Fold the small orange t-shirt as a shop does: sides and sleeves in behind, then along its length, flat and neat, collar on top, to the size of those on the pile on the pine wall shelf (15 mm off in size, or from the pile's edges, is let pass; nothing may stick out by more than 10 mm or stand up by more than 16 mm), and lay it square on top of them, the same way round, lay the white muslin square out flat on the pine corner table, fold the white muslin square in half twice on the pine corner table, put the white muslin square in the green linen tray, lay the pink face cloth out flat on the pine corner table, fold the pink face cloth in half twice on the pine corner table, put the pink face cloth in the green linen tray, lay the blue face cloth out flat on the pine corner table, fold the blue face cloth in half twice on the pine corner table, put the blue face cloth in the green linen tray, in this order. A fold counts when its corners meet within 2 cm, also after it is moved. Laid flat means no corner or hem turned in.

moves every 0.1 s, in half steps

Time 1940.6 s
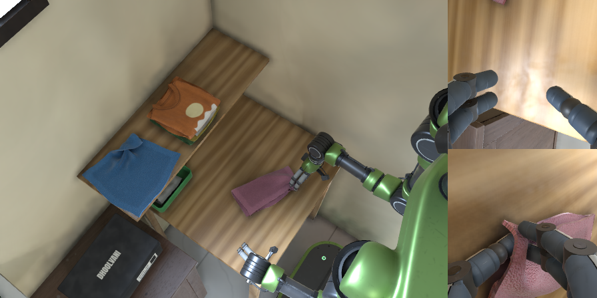C564 R549921415450574456444433451000t500490646i512504648m488506646e630852375 L503907345474579556568556452045t500532645i512469646m488469646e580848280

hold
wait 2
R501500497
hold
hold
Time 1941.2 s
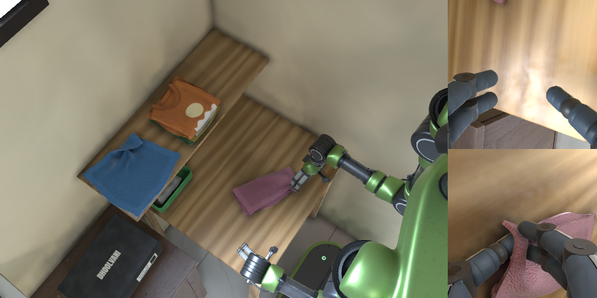C564 R549921414448574457443433453000t500491646i512504648m488506646e632851374 L503907345474579556568556452045t500532645i512469646m488469646e580848280

hold
R501496497i500487493m500491496
R499492496t500507496i500495496m500498498
R498490494t500492499i500511499m500512501
R498490494t500482500i500521499m500521501
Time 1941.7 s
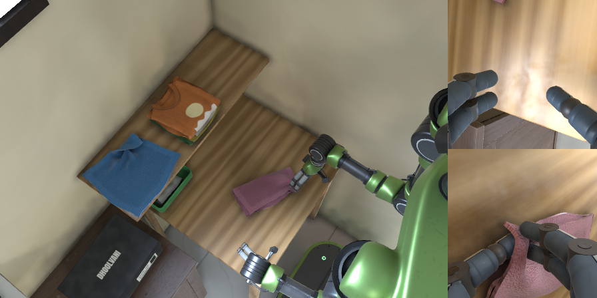C564 R549920413448574457443433453004t500488645i512508647m488510646e632851374 L503907345474579556568556452045t500532645i512469646m488469646e580848280

R498488494t500479500i500524499m500522501
R498488494t500485500m500515500
R498488494t500494500i500508500m500507500
R499488496m500502500
